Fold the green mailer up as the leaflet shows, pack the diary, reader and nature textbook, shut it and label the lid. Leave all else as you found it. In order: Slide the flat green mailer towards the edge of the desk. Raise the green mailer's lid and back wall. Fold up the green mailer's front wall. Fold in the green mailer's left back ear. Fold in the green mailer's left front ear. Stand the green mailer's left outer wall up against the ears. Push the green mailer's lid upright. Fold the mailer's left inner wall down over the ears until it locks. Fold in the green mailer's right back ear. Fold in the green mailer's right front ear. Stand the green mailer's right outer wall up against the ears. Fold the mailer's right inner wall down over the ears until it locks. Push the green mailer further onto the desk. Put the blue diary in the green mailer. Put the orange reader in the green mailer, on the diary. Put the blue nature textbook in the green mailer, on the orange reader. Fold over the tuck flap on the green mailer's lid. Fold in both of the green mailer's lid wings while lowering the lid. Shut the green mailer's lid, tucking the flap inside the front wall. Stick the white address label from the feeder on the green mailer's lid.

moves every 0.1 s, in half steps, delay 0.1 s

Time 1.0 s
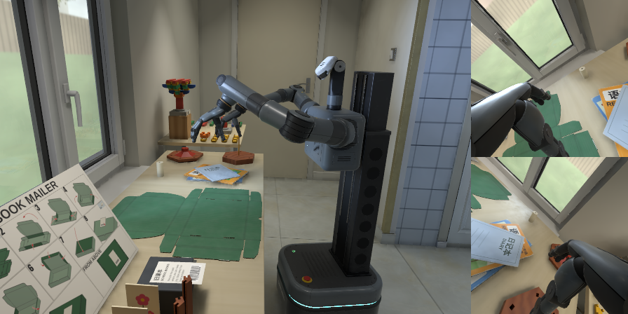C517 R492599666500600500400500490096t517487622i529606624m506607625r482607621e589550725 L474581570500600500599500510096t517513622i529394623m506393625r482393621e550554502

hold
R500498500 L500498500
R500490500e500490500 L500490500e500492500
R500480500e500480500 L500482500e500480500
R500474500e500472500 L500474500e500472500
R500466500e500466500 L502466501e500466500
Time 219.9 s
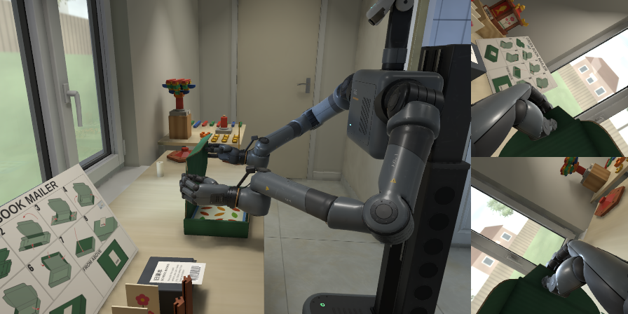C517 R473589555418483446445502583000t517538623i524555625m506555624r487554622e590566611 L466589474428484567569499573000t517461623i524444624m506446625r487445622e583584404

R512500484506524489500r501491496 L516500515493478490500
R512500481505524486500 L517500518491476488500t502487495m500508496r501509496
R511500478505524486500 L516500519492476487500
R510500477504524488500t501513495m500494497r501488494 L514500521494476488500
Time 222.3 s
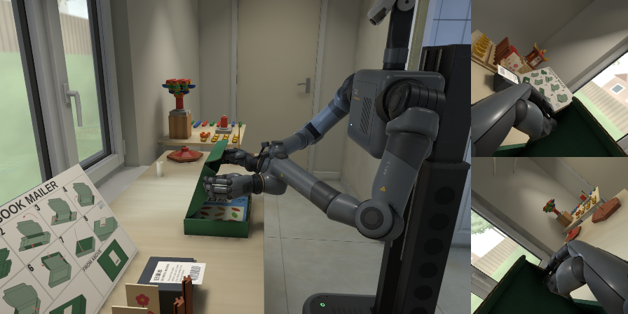C517 R489595545401499487487499599000t517540623i524556625m506556625r487553620e588580598 L484594481404499529529502596000t518460623i524443624m506444626r487448621e588594420

R534540488499496504500t501513495m500492496r500496498e516508499 L537540508503504502500
R531542489 L534542508502504501500
R530544487499496502500 L532544507500504503500
R524546488499496502500 L527546508e514502495
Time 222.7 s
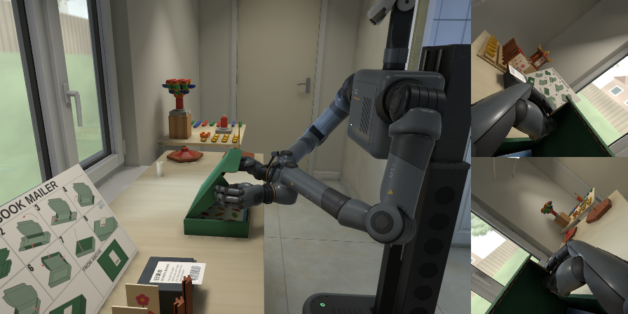C517 R497601545401496487487499599000t517540623i524557625m506556625r487552620e591582598 L491601480404496529529502596001t517460623i524442625m506444626r487449620e593595420

R521548488499496502500 L525548507502504501500
R519546492500496503500r500499500 L521546506503506502500i499510496m500511494r500501499
R515540494 L515542504500506503500
R508528499500492500500i499486495 L507528498500508500500
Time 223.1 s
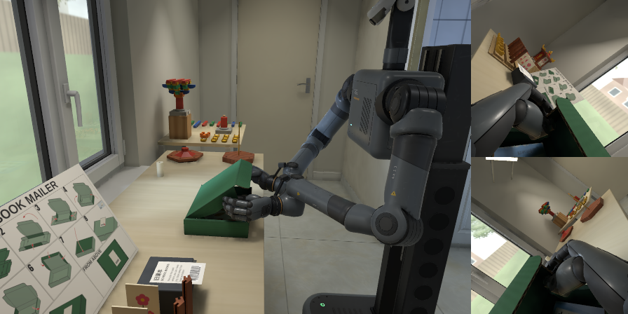C517 R502610544401493487487498599000t517540623i524557625m506555625r487550619e595585596 L497610480405493530530502595000t517460623i524442624m506444626r487451619e596596419

R502514507500490500500t501512496i499487495r500501501 L502514494500508500500i499508497r500498501
R500506507500492500500 L498506493500508500500
R498502506498494499500 L498502493
L498500496500504500500
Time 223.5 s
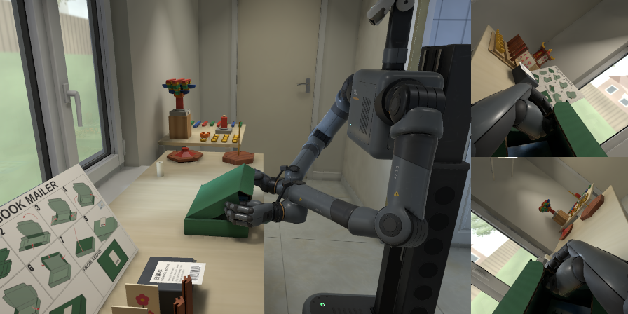C517 R504613546402493482483498598000t515539623i524554625m506556625r487551620e597584598 L498613478406493534534503594000t516460623i524445623m506445625r487450620e598595416

Rt503513495i499491496r500499500
Lt503488496i500505499
hold
Lt503491497i500504499m500508496
Lt501497499i500501499m500503499
L498502499t499500500i500499499m500499500
Lt500501500i500499500m500499500r500498500
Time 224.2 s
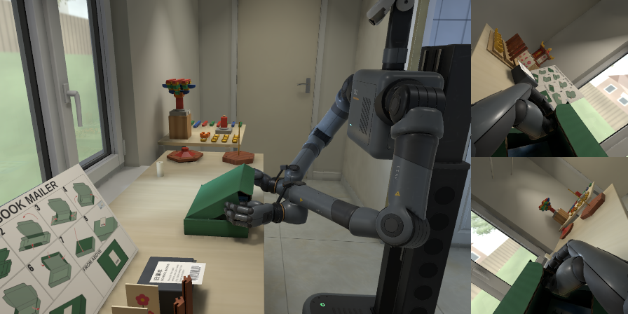C517 R503613546402494481481498598000t516539623i524554624m506555625r487550620e597584598 L498613478406493535534503594000t516461623i524445624m506445625r487449620e598595415

Lt500502500i500498500m500498500r500497500
Lt500502500i500497500m500498500r500497500
Lt500506500i501494500m500493499r499492500
Lt500511500i501489501m500488499r499488501
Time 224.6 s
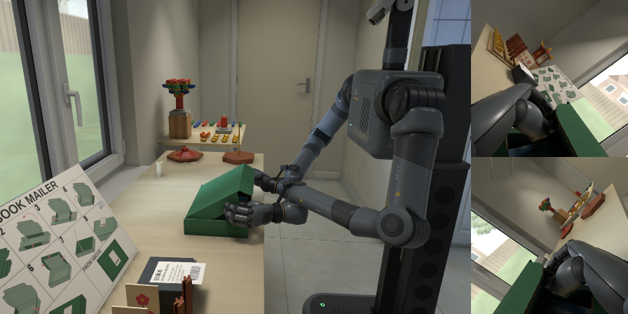C517 R503613546402494481481498598000t516539623i524554624m506555625r487550620e597584598 L498613478407493535535503594004t516463623i524443624m506442626r487447620e598595415

Rt504513495i499492497r500499500 Lt501510500i501491501m500491499r499487501
hold
hold
hold
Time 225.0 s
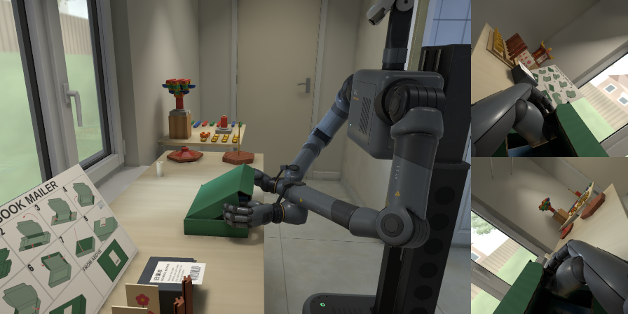C517 R503613546402494481481498598000t516539623i524554624m506555625r487549620e597584598 L498613478407493535535503594025t517473623i525432624m506432624r486433621e598595415

Lr500499500
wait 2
L498500499
L502500497
L516500492
L531502486
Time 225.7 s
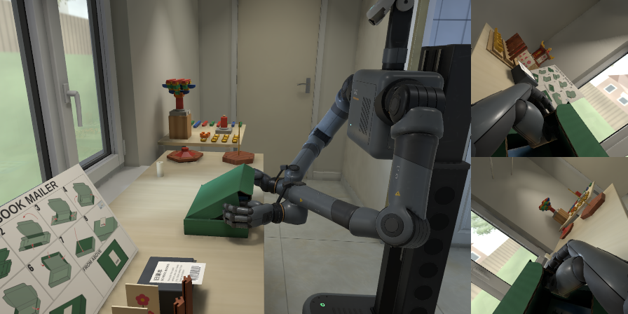C517 R503613546402493481481498598000t516539623i524554624m506555625r487549620e597584598 L498613477407493535535503594026t517474623i525432625m506432624r486432621e598595415

R500502500 L547504481e529492472
Re493496502 L561506473e535486464
L557504455
L546504439
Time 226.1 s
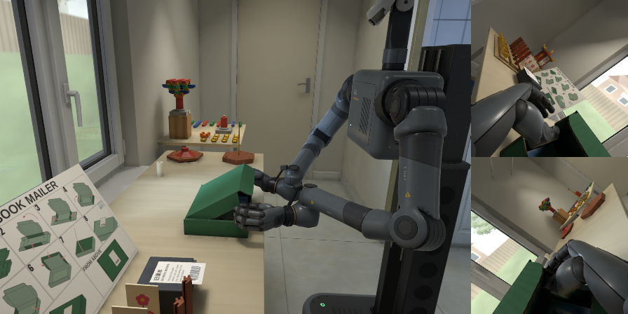C517 R503613546402493481481498598000t516539623i524554624m506555625r487549620e596583599 L508614473407494535535502594026t517474623i525432625m506432624r486432621e605593409

L536502427500502500500
L525498424500506500500
L513490442496516499500
L503480467493526500500e494438435
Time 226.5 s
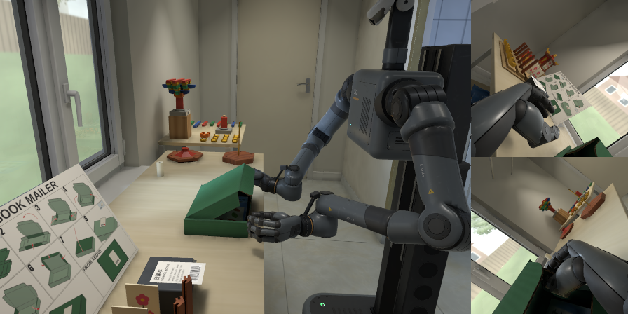C517 R503613546402493481481498598000t516539623i524554624m506555624r487549620e596583599 L517614458407494537537502593026t517474623i525432625m506432624r486432621e613584396

Rm500492496r500499500 L499476482491532498500e486432439
L495474486490534497500e484428445
L496474489491534498500
L494474491490534500500
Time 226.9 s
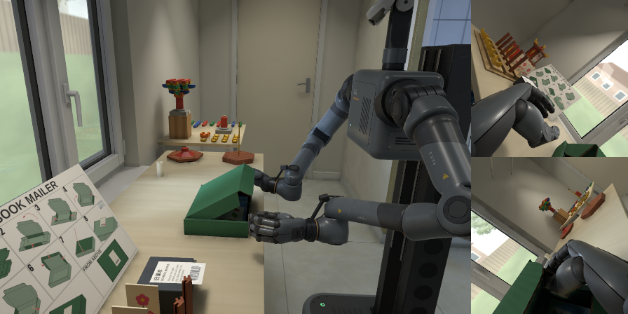C517 R503613546402493481481498598000t516539623i524554624m506555624r487548620e596583599 L517609453418499557557507582026t517474623i525432625m506432624r486432621e611570383

L493478492489534502500
L494480498489536502500
L494480498489536502500
L494482498489534502500
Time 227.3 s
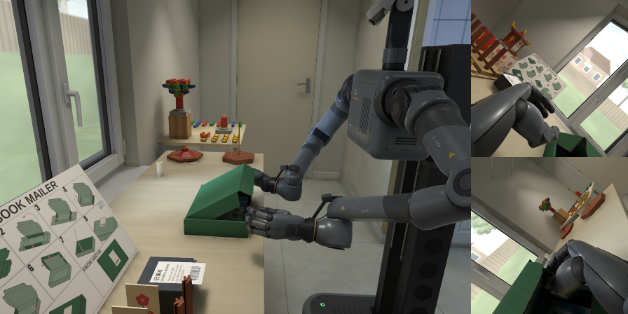C517 R503613546402493481481498598000t516539623i524554624m506555624r487548620e596583599 L517604452436504577577513563026t517474623i525432625m506432624r486432621e608555375

L493482500488534503500
L494480501486534505500
L495480504486534505500
L495482504485534506500
